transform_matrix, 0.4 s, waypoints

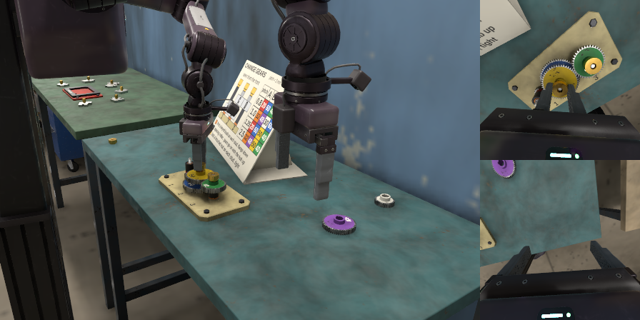R 331 -438 1090, 0 0 -100, 0 -100 0, 110. L 300 2 945, 0 0 -100, -55 -84 0, 26. Base. Camera 14 -965 1362, 35 86 -38, 93 -38 0
right matrix: 1.000 -0.001 -0.002 0.331 -0.001 -1.000 0.002 -0.438 -0.002 -0.002 -1.000 1.090; gripper: 0.110
left matrix: 0.836 -0.548 0.000 0.300 -0.548 -0.836 0.004 0.002 -0.002 -0.003 -1.000 0.945; gripper: 0.026
base: 0.000 0.000 0.000

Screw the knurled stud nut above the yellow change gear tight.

left matrix: 0.112 -0.994 0.002 0.299 -0.994 -0.112 0.003 0.000 -0.003 -0.002 -1.000 0.946; gripper: 0.000
